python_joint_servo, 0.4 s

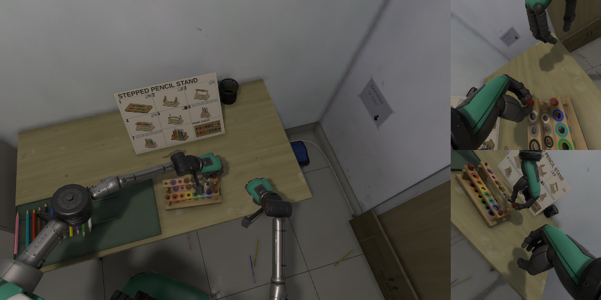R joints 48 36 -35 77 65 -66 -37, 607 -219 899, 10 -7 -99, 62 78 1, 24, tips 15 27 124, 21 66 125, 4 66 126, -13 67 122, -28 69 110. L joints 82 8 -99 49 85 -37 4, 642 -39 865, 1 0 -100, -76 65 -1, 7, tips 15 -35 124, 24 -60 126, 6 -54 124, -11 -43 56, -22 -41 51. Torso joints 294. Base. Camera 271 -228 1937, 41 16 -90, 37 -93 1
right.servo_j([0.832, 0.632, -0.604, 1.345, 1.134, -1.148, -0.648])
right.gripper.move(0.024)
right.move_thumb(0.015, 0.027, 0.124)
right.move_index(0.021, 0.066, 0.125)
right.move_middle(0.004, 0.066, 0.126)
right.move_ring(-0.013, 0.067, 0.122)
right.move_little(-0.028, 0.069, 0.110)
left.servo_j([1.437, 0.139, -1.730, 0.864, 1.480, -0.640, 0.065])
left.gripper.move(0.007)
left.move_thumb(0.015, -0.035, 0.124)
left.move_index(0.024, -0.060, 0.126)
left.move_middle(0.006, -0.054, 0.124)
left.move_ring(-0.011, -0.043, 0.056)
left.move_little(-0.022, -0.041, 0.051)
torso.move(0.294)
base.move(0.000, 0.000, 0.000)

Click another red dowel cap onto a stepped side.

right.move_thumb(0.016, 0.027, 0.124)
right.move_ring(-0.012, 0.066, 0.122)
left.gripper.move(0.012)
left.move_thumb(0.014, -0.032, 0.124)
left.move_index(0.024, -0.063, 0.126)
left.move_middle(0.006, -0.057, 0.123)
